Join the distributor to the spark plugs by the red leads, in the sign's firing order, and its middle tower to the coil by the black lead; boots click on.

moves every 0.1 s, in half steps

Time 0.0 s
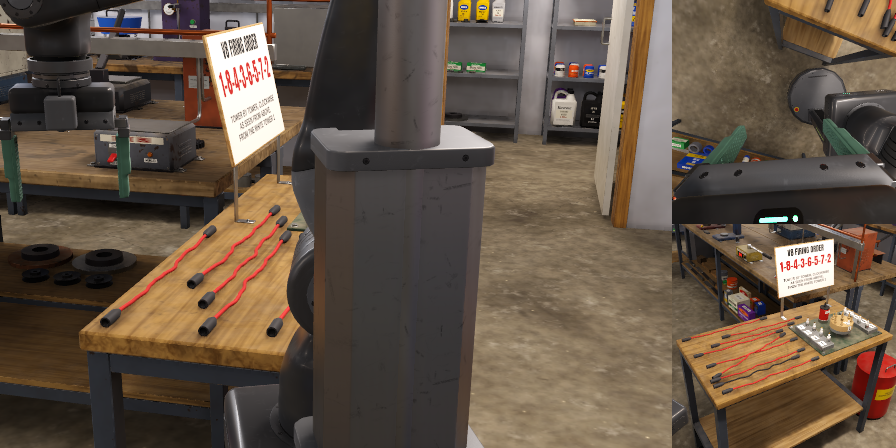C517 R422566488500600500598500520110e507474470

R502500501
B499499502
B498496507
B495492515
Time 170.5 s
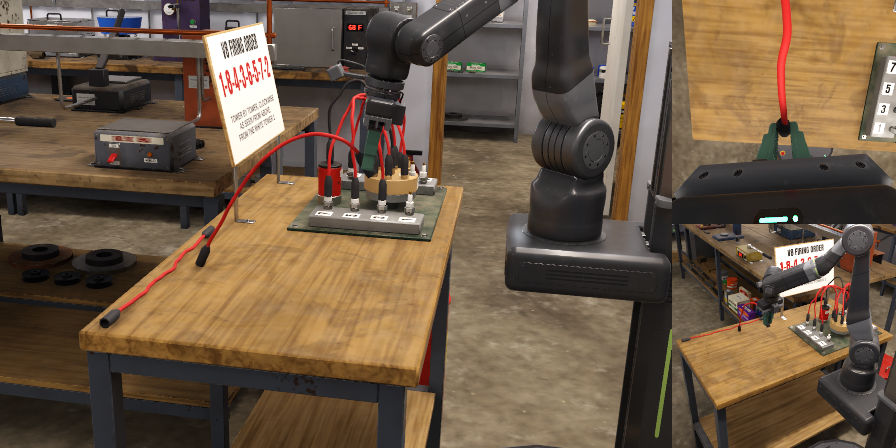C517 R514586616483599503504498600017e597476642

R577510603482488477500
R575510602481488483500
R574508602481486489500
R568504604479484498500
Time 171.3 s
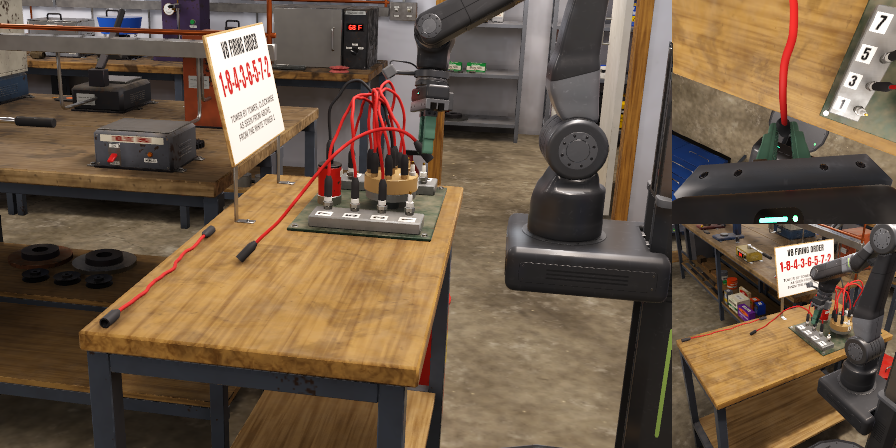C517 R546590664491596475480523595017e618474654

R545504618506492531500
R539506621510498533500
R530508622512504532500
R512510627510510533500
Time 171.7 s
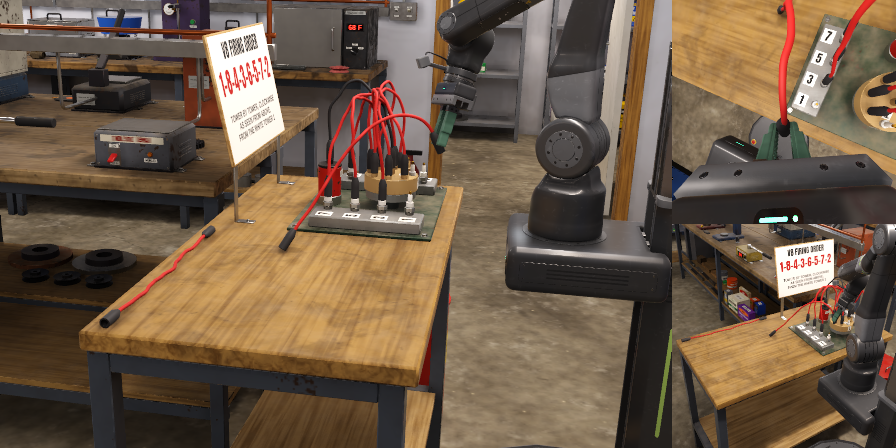C517 R555591690470593479473512595017e619474651

R495512631506518535500
R484516633503524534500
R479516633504526532500
R477520634504528532500
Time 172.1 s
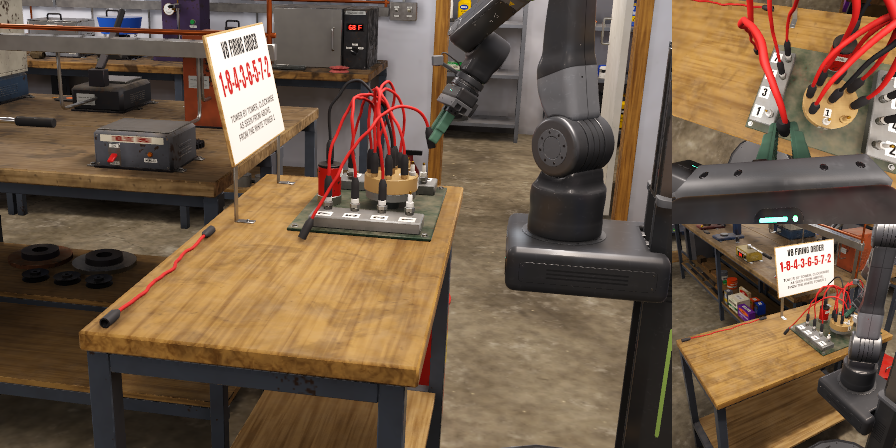C517 R552594718445583488485504599017e607475667

R478524630504530530500
R478528610505526524500
R478528586504520517500
R472528553502514510500
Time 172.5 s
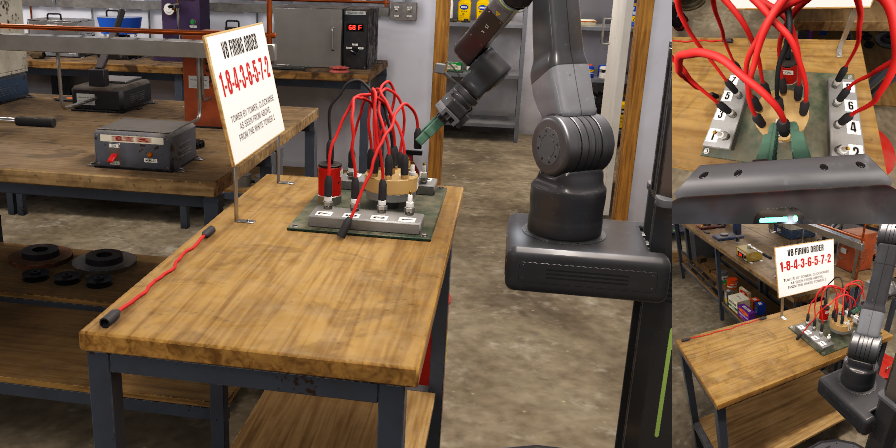C517 R548601742431572501502501600017e601481688

R474528526502508505500
R482516507
hold
hold
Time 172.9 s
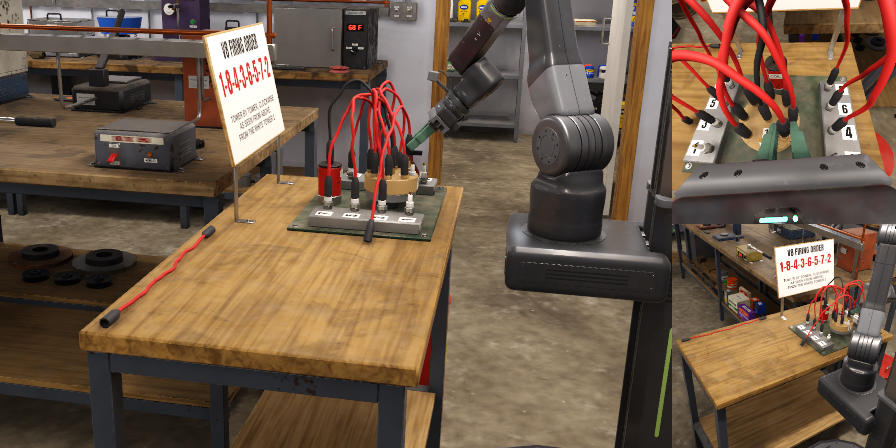C517 R544604745429570504506500600017e598483694

hold
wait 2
R500500496
hold
hold
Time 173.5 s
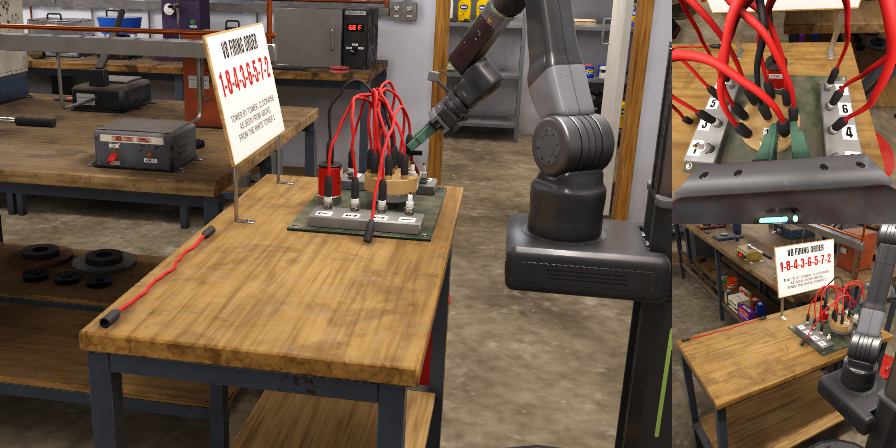C517 R544605745429570504506500600017e598483694

R499498497
hold
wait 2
R499512497
R500526496501500498500
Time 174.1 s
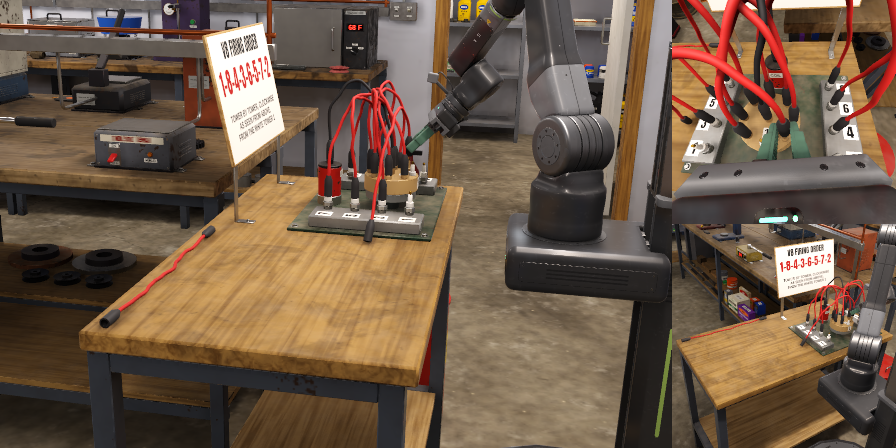C517 R543606745429571504506500600017e598484695

R499532497
R499532497
R501530498
R500530500
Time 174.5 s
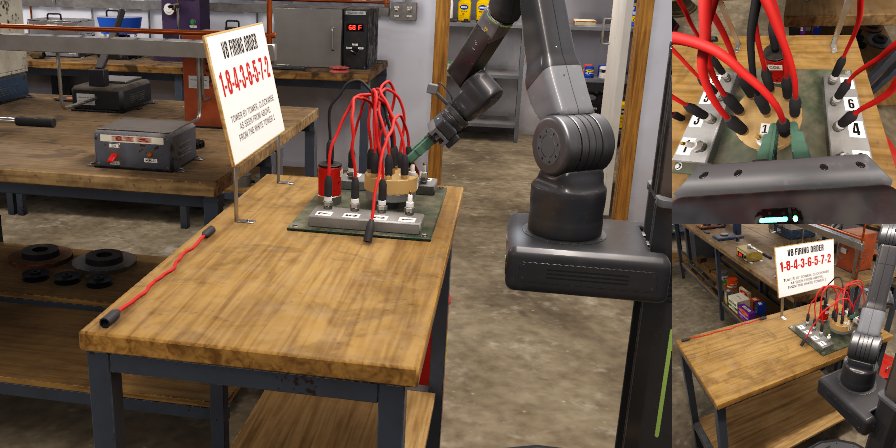C517 R543612745429570504506500600017e596486700

R500524500
hold
hold
R498504499
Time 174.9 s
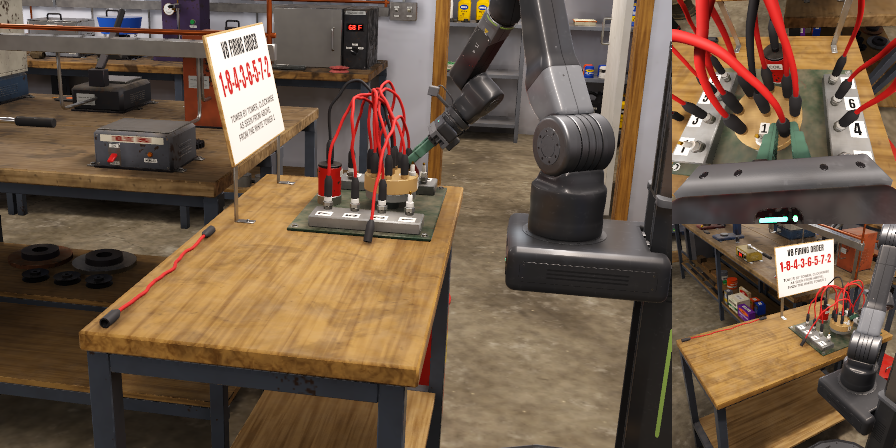C517 R544613745428569504506500600017e596487702

R498496499
R498494499
hold
R500494500
hold
R500494500502500501512
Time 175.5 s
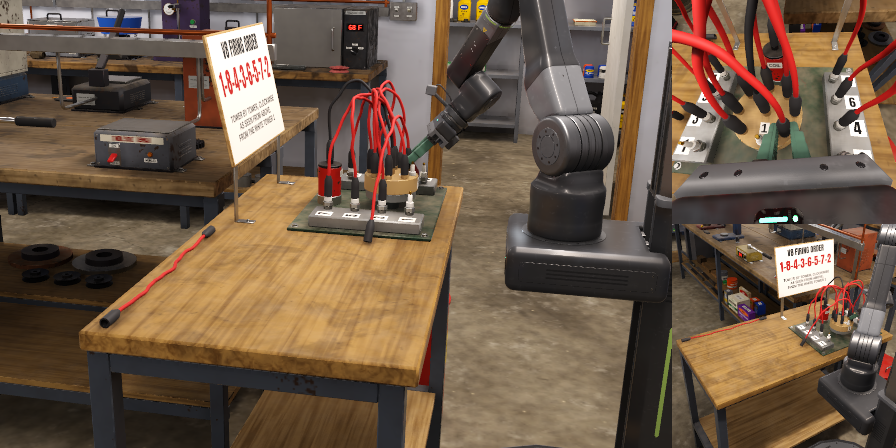C517 R543613745430571504506500600017e596487701

hold
hold
hold
hold
hold
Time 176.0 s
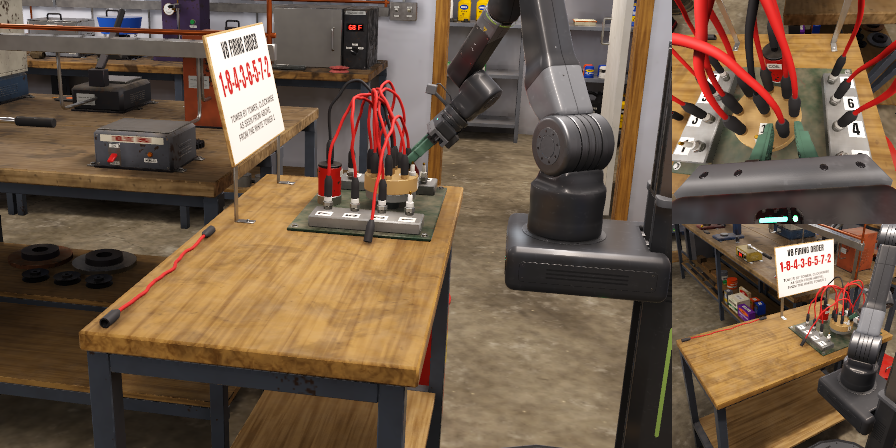C517 R543612745430571505506499600029e596486700

hold
hold
R519484491496502498500
R538472484493506495500
R545484467482514486500
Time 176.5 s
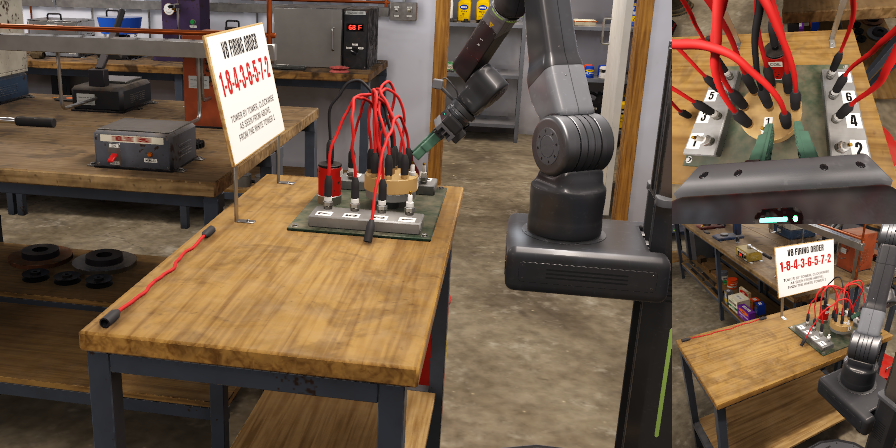C517 R547609743431572504508502600029e598484696

R542506448471522477500
R538520438465530470500
R534528432461538464500
R525528432467542462500
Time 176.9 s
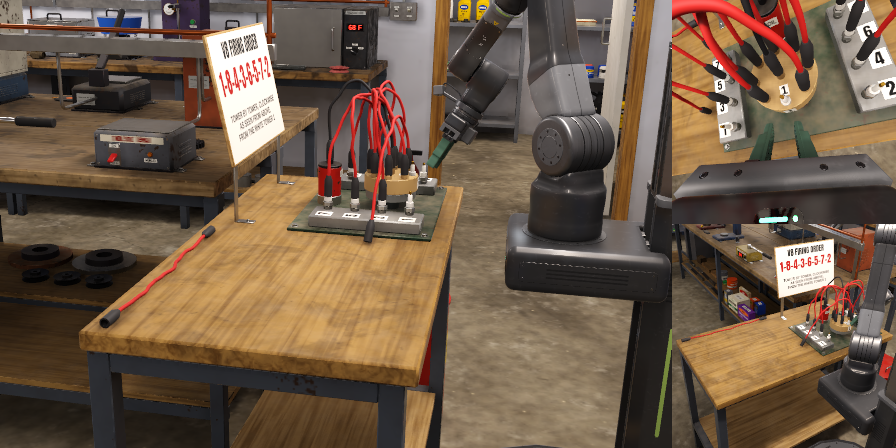C517 R557613729452587497537524590029e598481687

R515524435472542464500
R503516434478542466500
R491508431480540470500
R479500423484538471500
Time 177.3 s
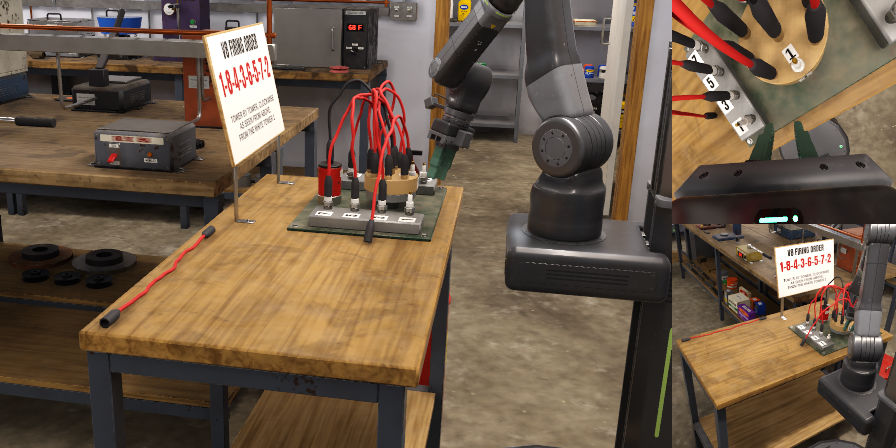C517 R556616715473596493567524570029e593479678

R471496416486536472500
R467494411490536472500
R464492412495536472500
R462492416500536474500
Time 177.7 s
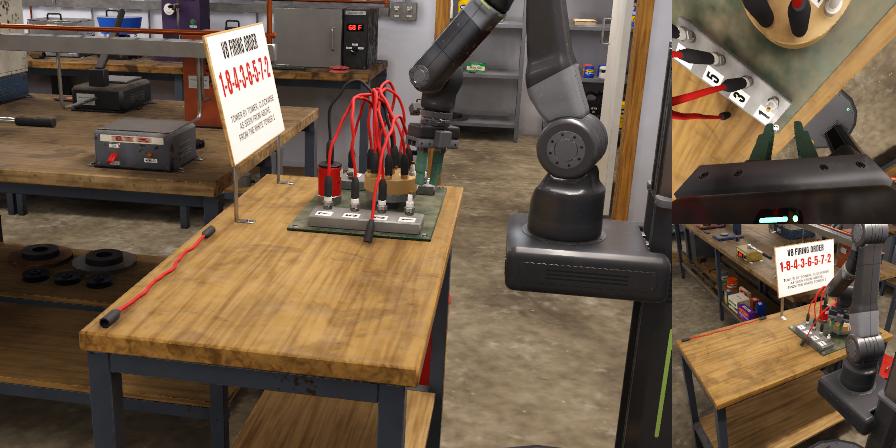C517 R550615698490599493585512551029e590478667

R461494424506538476500
R458496436513540480500
R455500448522542485500
R447502455527546494500
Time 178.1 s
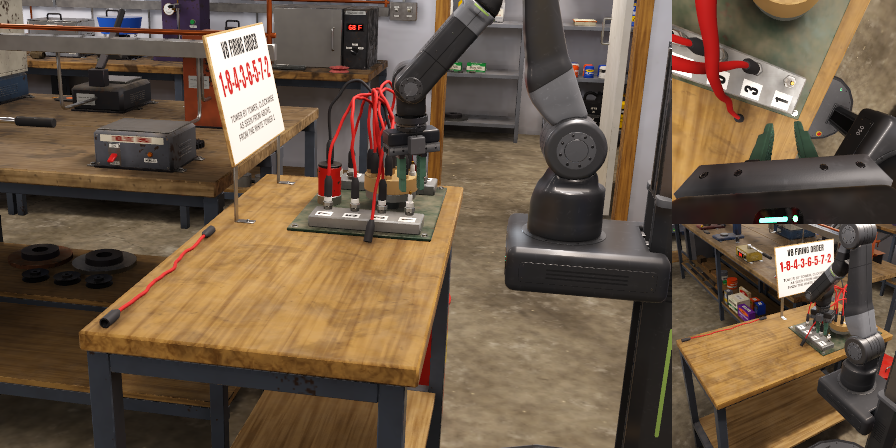C517 R539615682506600507598493520029e583479658

R440506459530546500500
R432510460531544509500
R429516458530544515500
R436524461524538519500
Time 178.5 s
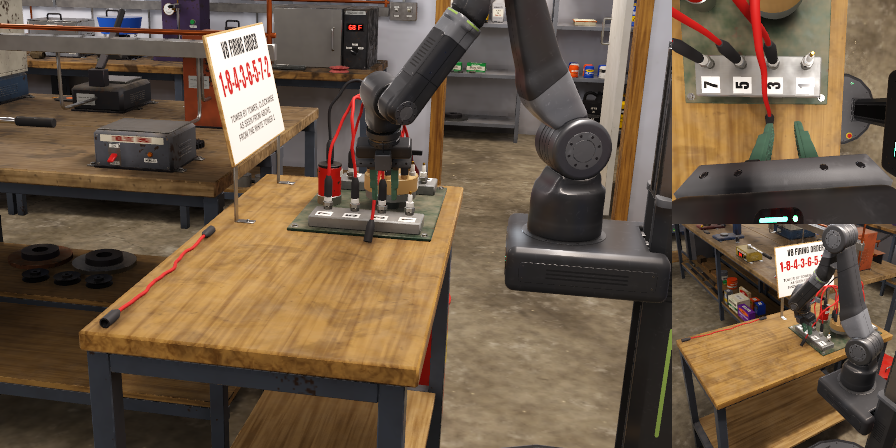C517 R524617673505596528599499486029e572483649

R448532469520528520500
R469540486511518516500
R487542501503508508500
R499526508500502504500
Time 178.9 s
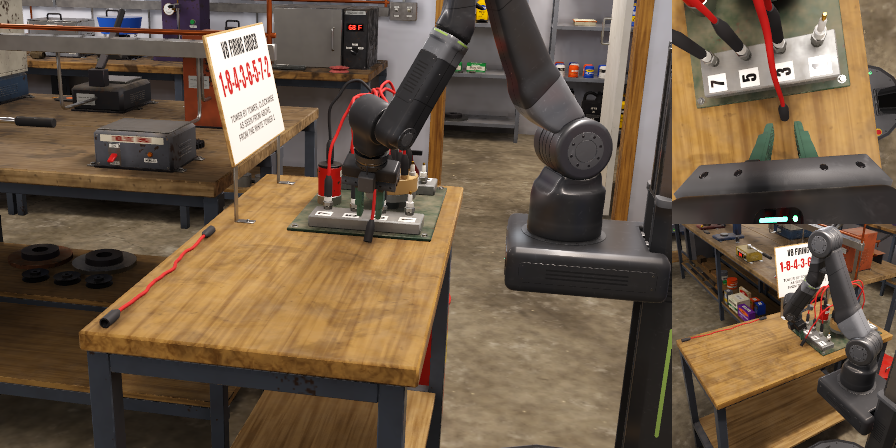C517 R518626671501594535597509476029e561490644

hold
R504500502
hold
hold
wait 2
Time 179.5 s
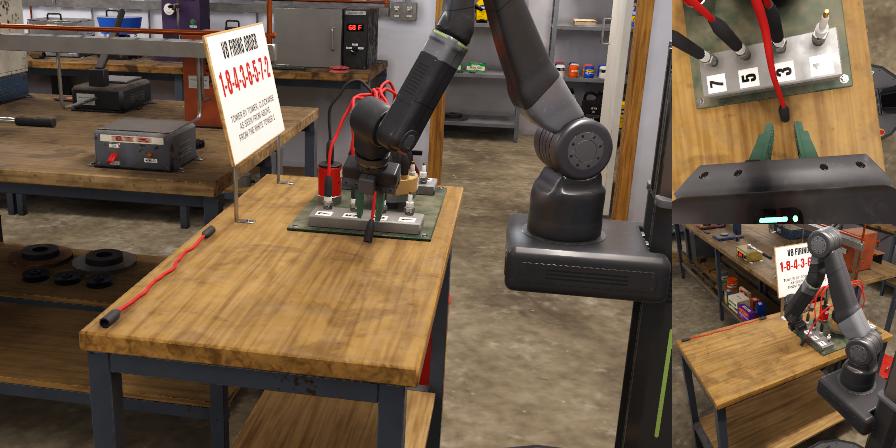C517 R518626671500594535597510476029e560490644

R503498503
hold
hold
hold
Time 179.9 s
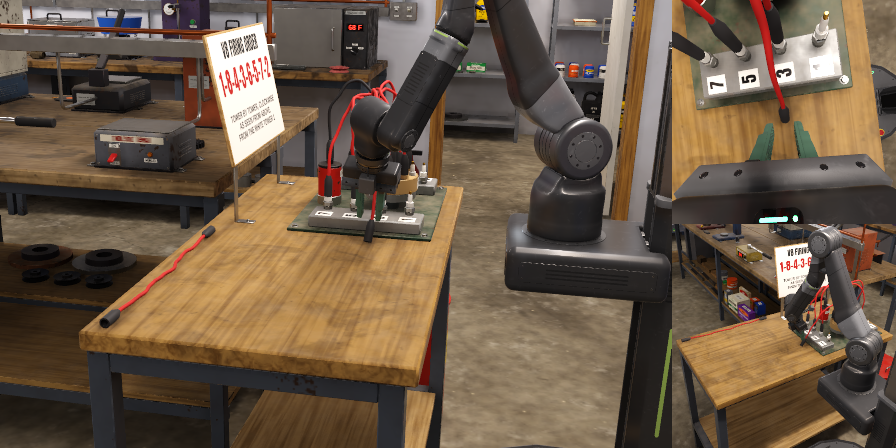C517 R518626671500594535597510476029e560490644

R502522510
R502544516498500499500
R502552520498498499500
R503546519
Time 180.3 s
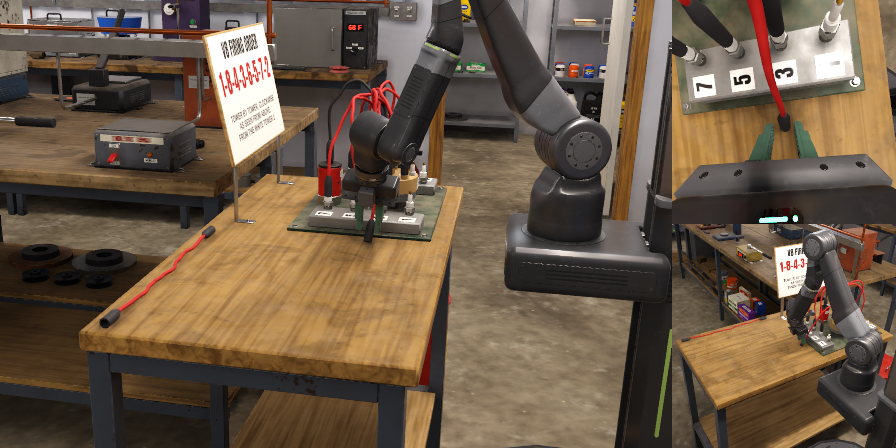C517 R518634674500594534597509476029e553495646

R504526511
R503508503
hold
hold
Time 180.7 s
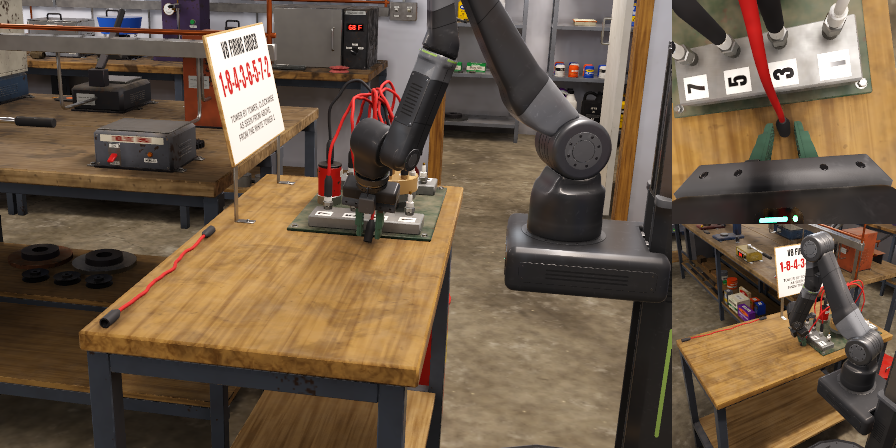C517 R518638676500594534597509476029e549497647

R500498500497500501472
hold
R502498501500500500500
hold
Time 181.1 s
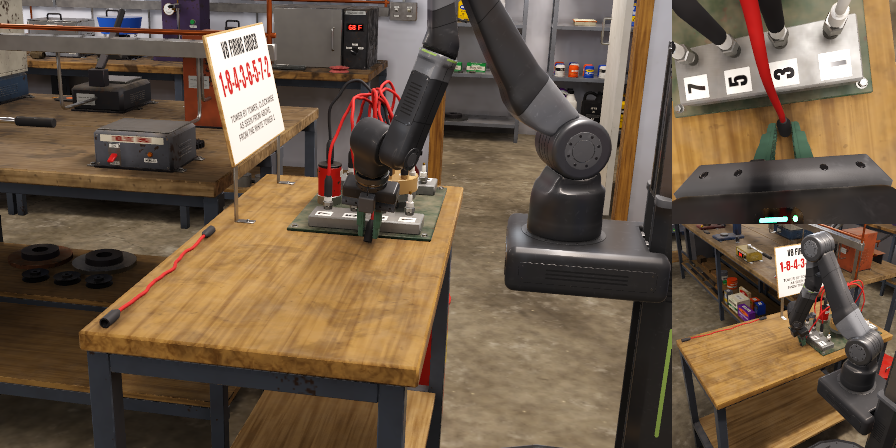C517 R518637676499594533597509476018e549497647

hold
hold
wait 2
R506470502500498500500
R512442507499494497500
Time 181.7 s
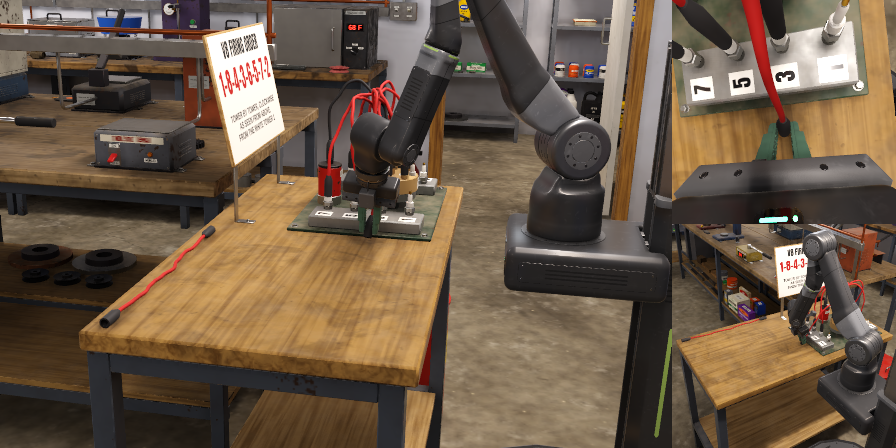C517 R518635676499594533597509477018e552495647

R537432520494484489500
R560438533489474480500
R577452540482464477500
R586464542477458477500
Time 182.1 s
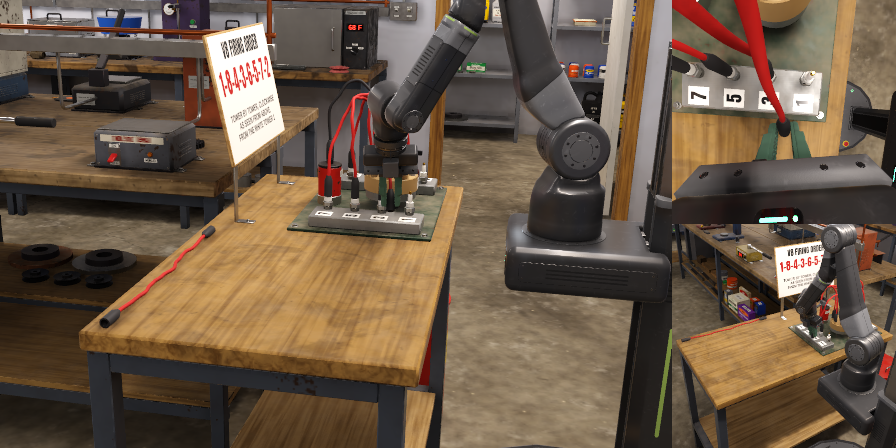C517 R530622682505597526600496496018e568485653

R584472543474454480500
R580478541472452484500
R569480543472452488500
R561482546473452493500
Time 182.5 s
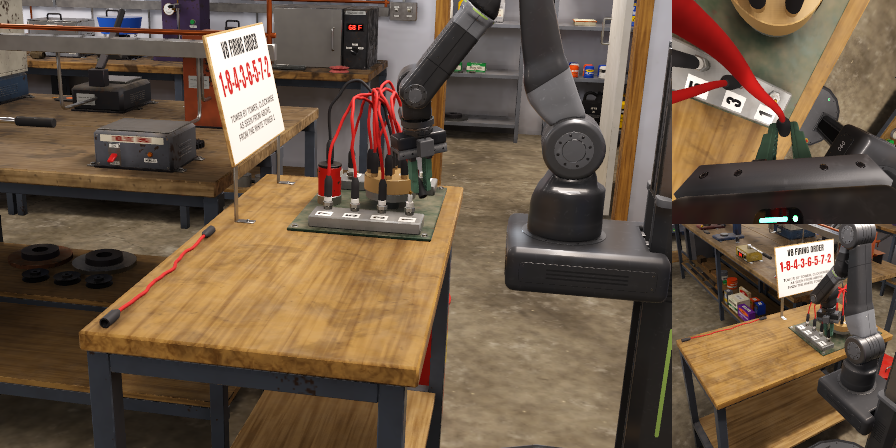C517 R547617691510599508594488533018e581480661

R552482551472450499500
R545480557474450504500
R538480562474448509500
R532482566475446513500
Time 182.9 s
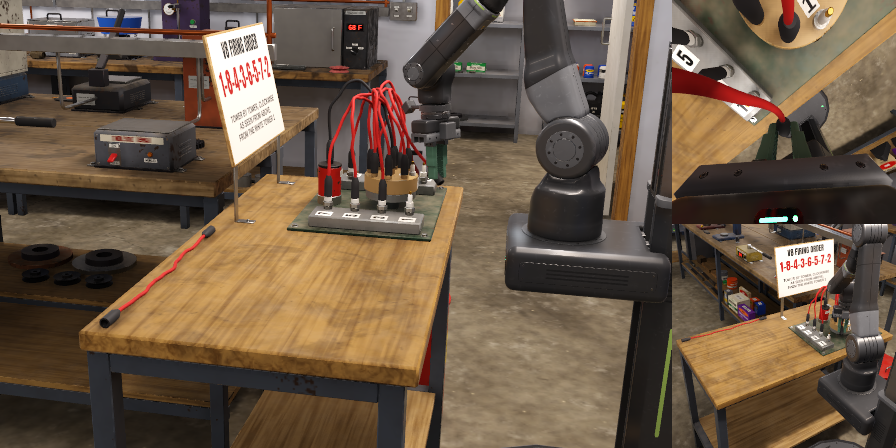C517 R557612705507599489571503570018e588479670

R527484568477444518500
R524486571478442521500
R518488573478438525500
R513490575478434530500
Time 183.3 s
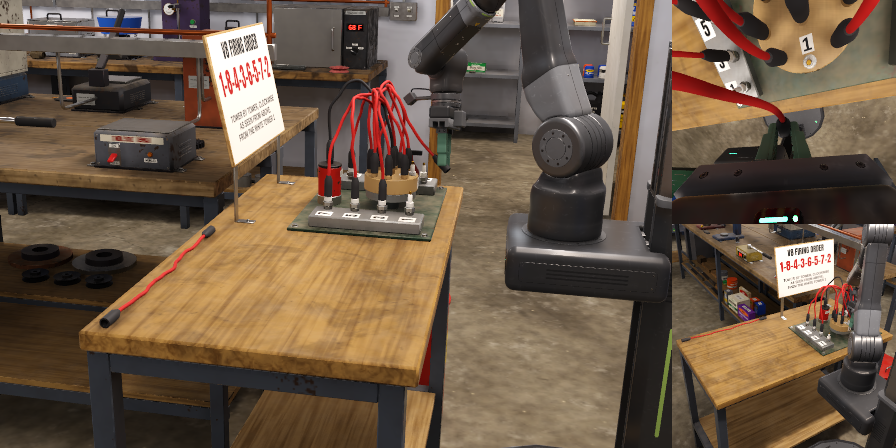C517 R562610719499597474537524590018e590481682

R507494579480434535500
R501498583482434540500
R494498585485436544500
R489498587488438547500
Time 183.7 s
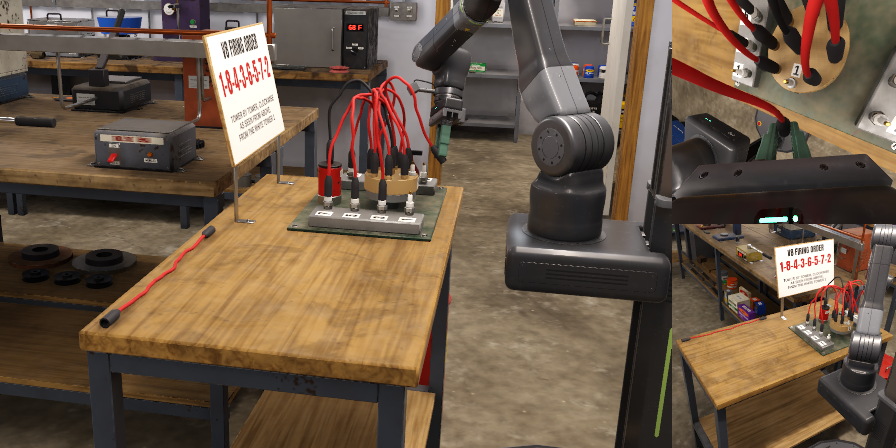C517 R562609740486589456474540588018e588489701

R485498589490440552500
R484498591492442553500
R485498589496444555500
R487500586499448556500
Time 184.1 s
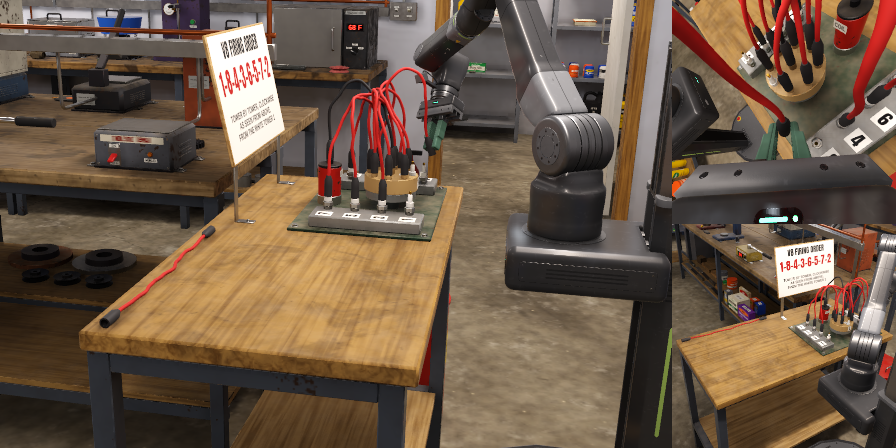C517 R558608758476579444431527567018e587502720

R490506572501454553500
R493512551501464544500
R492520523501478529500
R493526501502488516500
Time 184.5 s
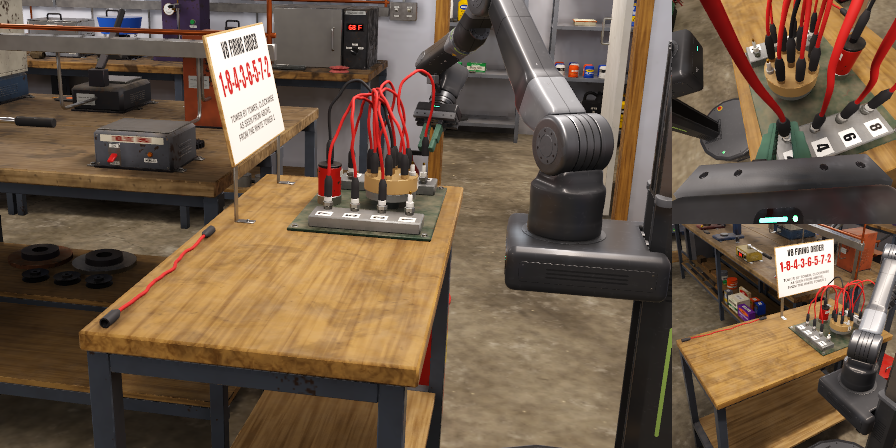C517 R556612770468570436410500544018e587514733

R495518496
hold
hold
hold
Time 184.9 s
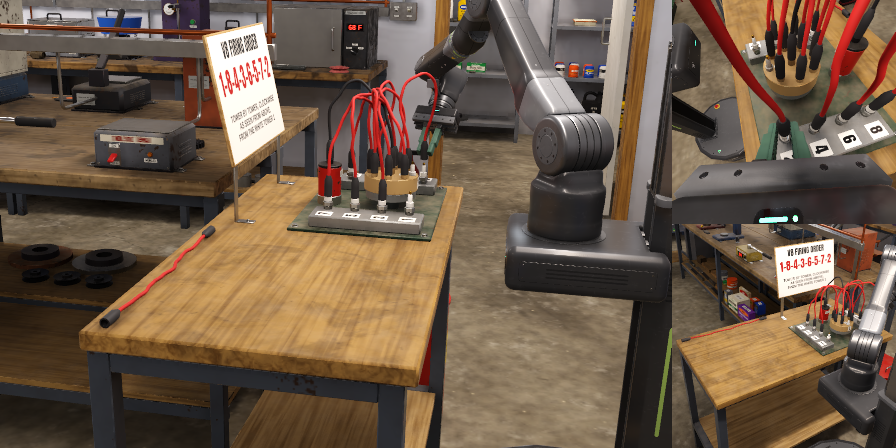C517 R556614770468569436410498543018e587515734

hold
hold
R501498494
hold
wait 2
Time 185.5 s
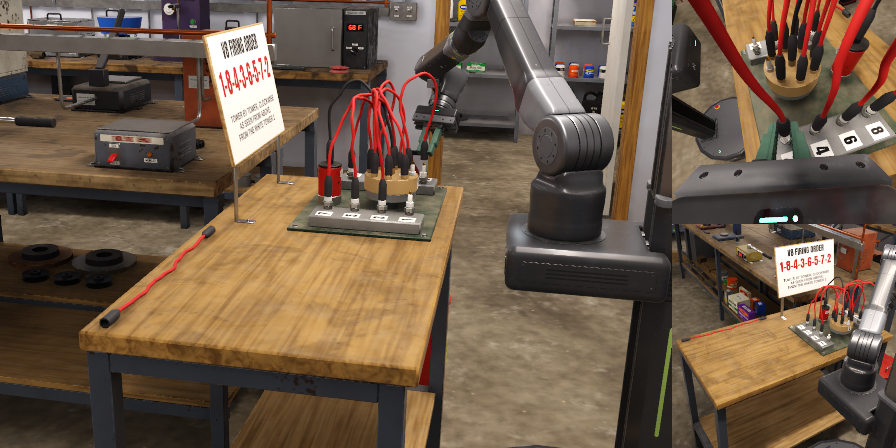C517 R556614769468570436410498543018e587515734

R501512498
R501526498
R501532498
R501530498
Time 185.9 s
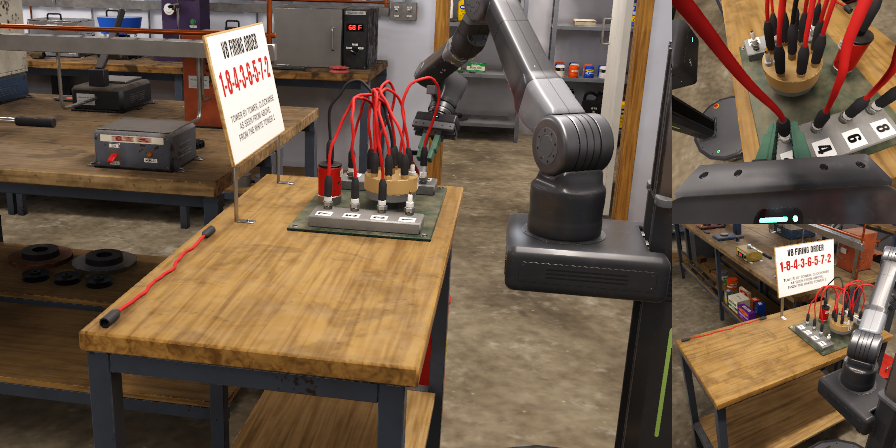C517 R556619769468569436410498543018e586518736

R501528498
R501528498
R501524498
hold
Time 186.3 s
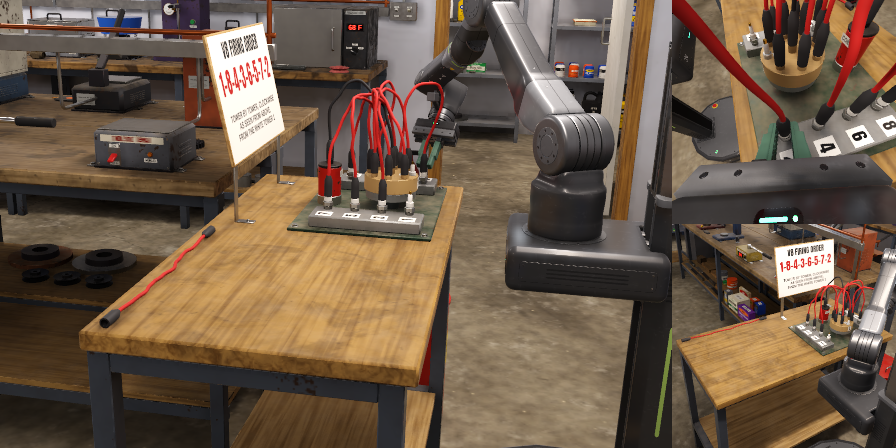C517 R556622769467568435410498543018e585520738

hold
R499504497
R499496497
R499494497
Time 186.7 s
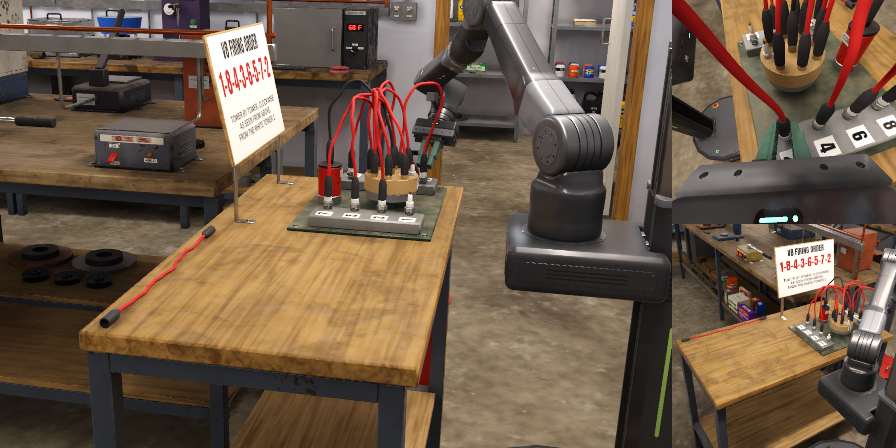C517 R556622769468569435410498543018e585520737

hold
R501494498
R501494498502500501500
hold
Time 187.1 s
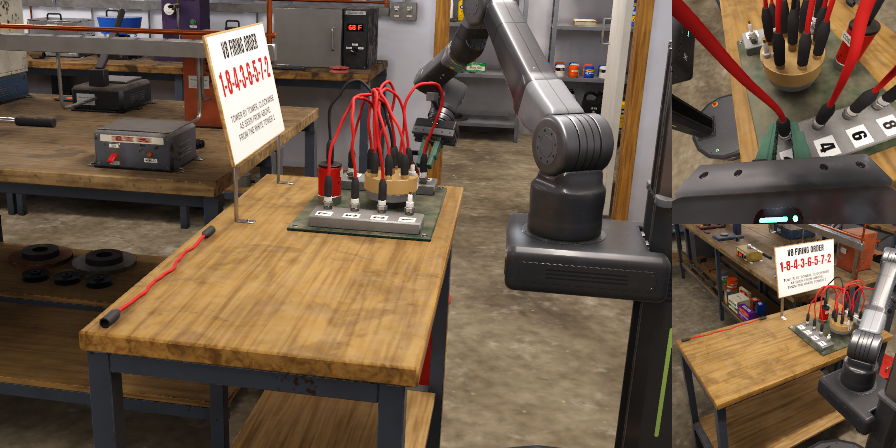C517 R556622769468570436410498543018e585519736

hold
R501494498499500502511
hold
hold
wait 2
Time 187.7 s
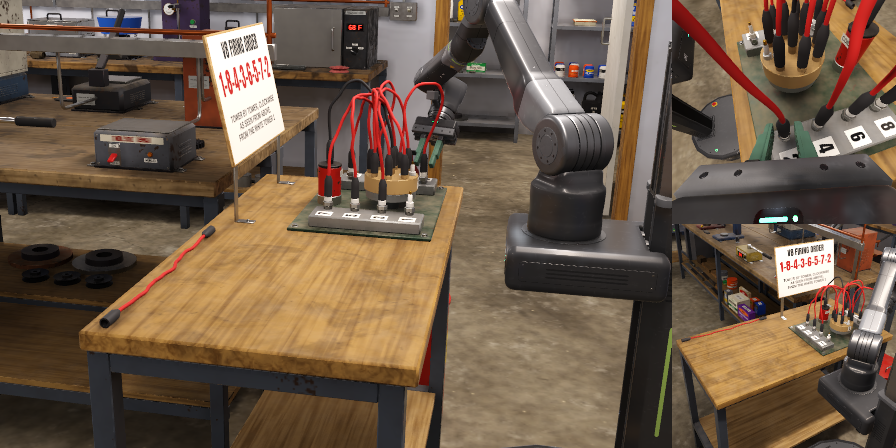C517 R556621769468570436410497543029e586519736

hold
hold
hold
R507476514501500498500
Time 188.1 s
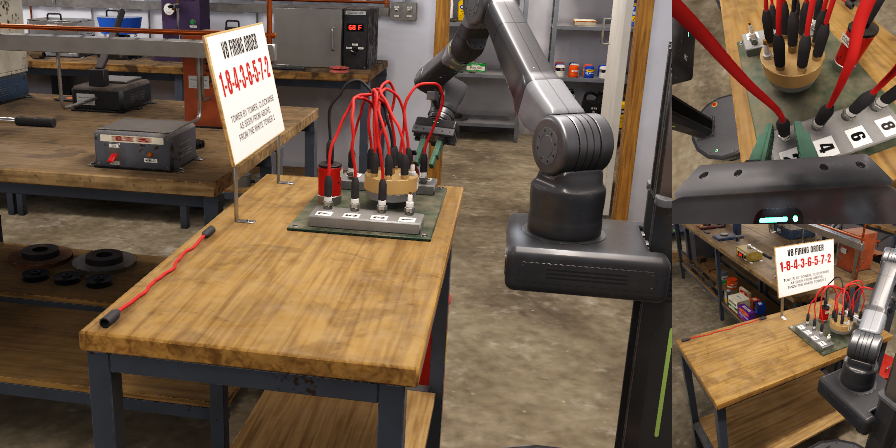C517 R556621770468570436410498543029e586519736

R512450533504500495500
R506422542514498493500
R494402539523498488500
R481388529527498483500
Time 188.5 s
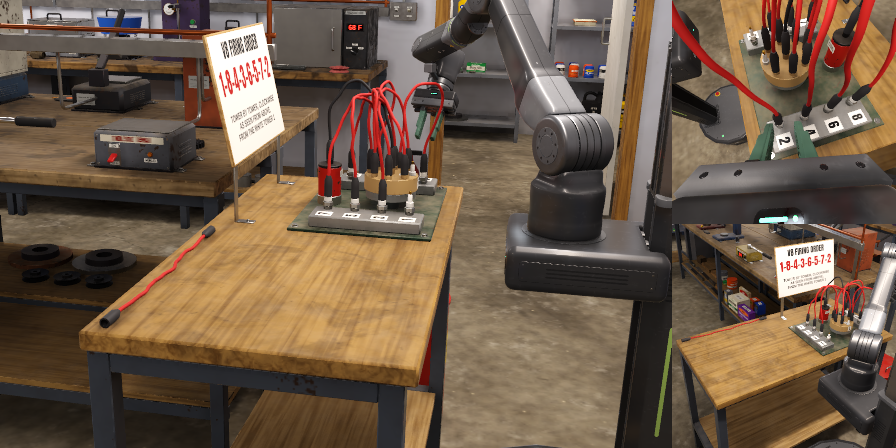C517 R556603779474579445409499542029e587513732

R472386519529498482500
R465386506531498483500
R457388492531498483500
R447396477531500483500
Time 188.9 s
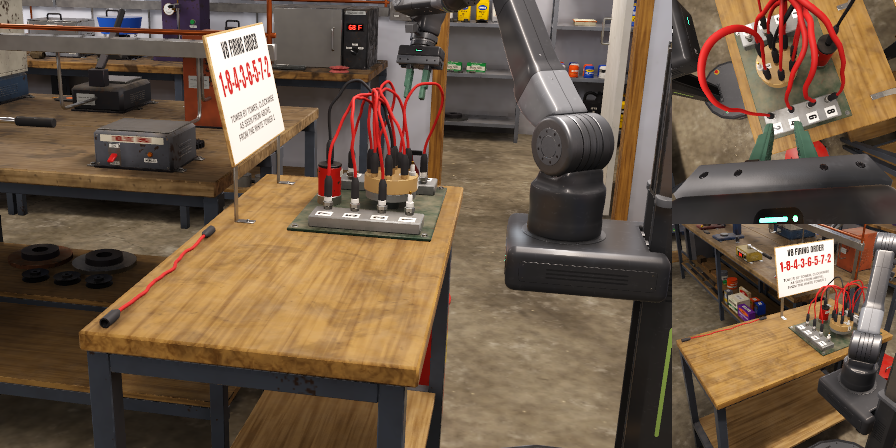C517 R547578780486593465409501541029e584500716

R440404463529500484500
R434416447526498485500
R429430437523498486500
R425446426521498487500
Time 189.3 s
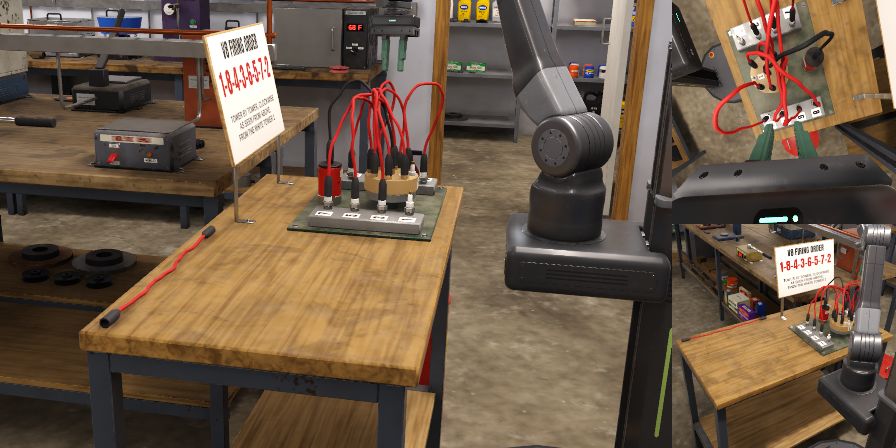C517 R532561768497599484409504541029e580491699

R425460417519496486500
R425474411517494486500
R425486406515492485500
R428498404513492484500
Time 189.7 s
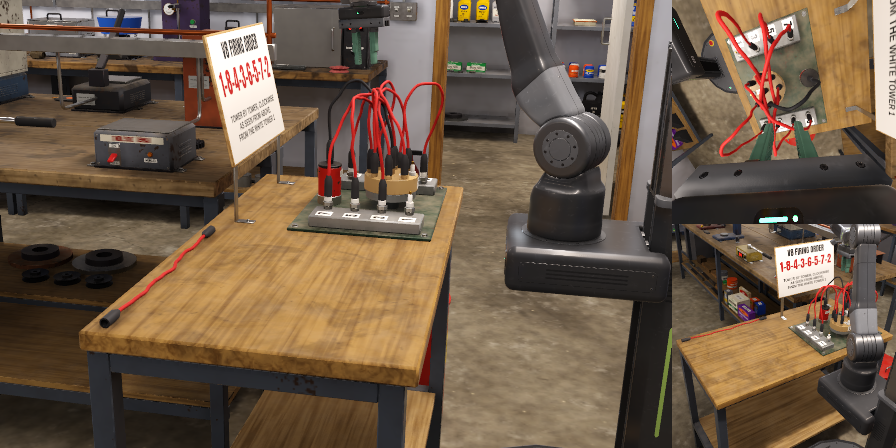C517 R515556748509600497408509537029e575487685

R432510401512490483500
R434520401512488481500
R436528402513488480500
R438536406514488478500
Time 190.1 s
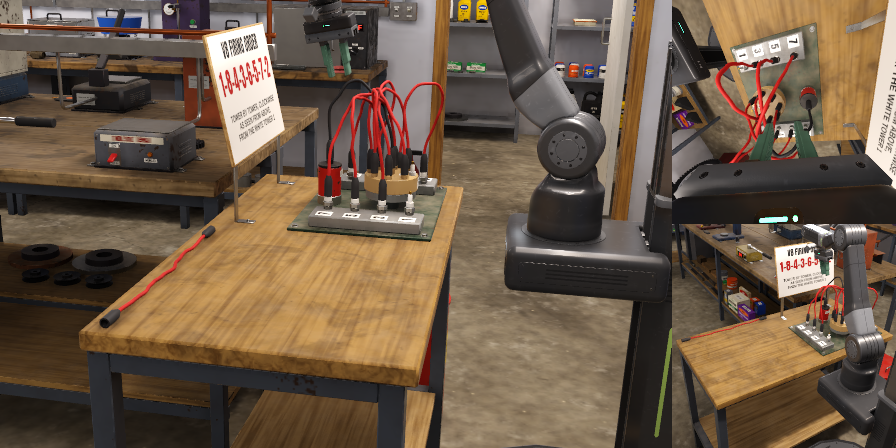C517 R500561727524597509407520530029e565489675

R439542410516488479500
R434546415517488481500
R431550418519488482500
R428554425522488485500
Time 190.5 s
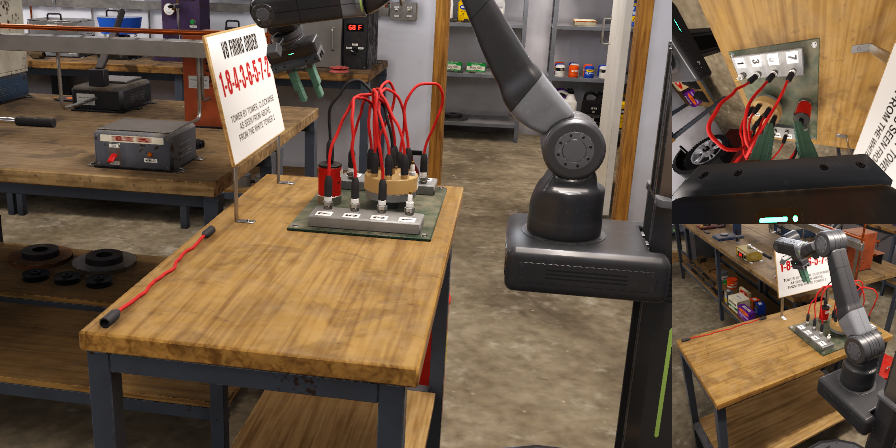C517 R485572709536590525408530525029e550497666

R423558432524488491500
R420560439523490497500
R415564446523490501500
R412566451523492503500
